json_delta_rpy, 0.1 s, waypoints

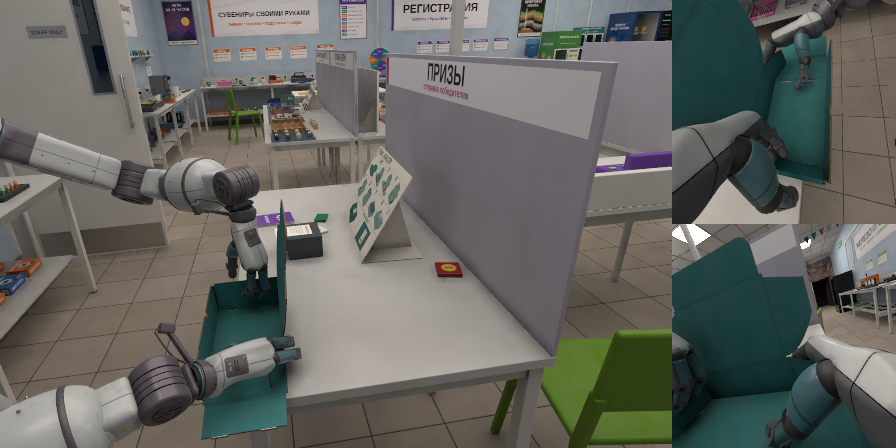R 739 -102 809, 24 77 -59, 97 -14 21, 79, tips 23 10 152, 29 109 155, 6 109 155. L 683 117 859, -29 35 -89, -55 70 46, 52, tips 21 -23 153, 30 -92 154, 6 -98 155. Base. Camera 792 -832 1400, 13 91 -39, 99 -16 -3

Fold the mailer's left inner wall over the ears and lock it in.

{"right": {"position": {"x": -0.4, "y": 3.3, "z": -18.4}, "rotation": {"roll": -1.4, "pitch": -1.4, "yaw": 0.1}, "grip": 0.71, "thumb": {"thumb_x": -23.9, "thumb_y": -6.7, "thumb_z": -4.5}, "index": {"index_x": 0.0, "index_y": -1.9, "index_z": 0.3}, "middle": {"middle_x": -0.1, "middle_y": -0.8, "middle_z": -0.5}}, "left": {"position": {"x": 0.7, "y": -3.6, "z": 2.3}, "rotation": {"roll": 1.6, "pitch": 1.0, "yaw": 8.4}, "thumb": {"thumb_x": 0.2, "thumb_y": -0.3, "thumb_z": 0.2}, "index": {"index_x": 0.2, "index_y": -0.4, "index_z": 0.0}, "middle": {"middle_x": -0.1, "middle_y": 3.2, "middle_z": -0.6}}, "base": {"forward": 0.0, "left": -0.1, "turn_left": -0.1}}
